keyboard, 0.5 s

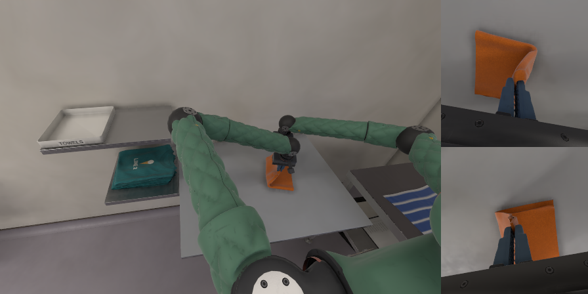R 362 821 901, 1 99 17, 99 1 -13, 4. L 332 819 730, 3 98 21, -99 0 14, 4. Base. Camera 966, 1 67 74, 100 -2 0

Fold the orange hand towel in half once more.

R> d37 f19 s4 i1 j3 x3 L> d36 f19 s4 i1 j3 x4
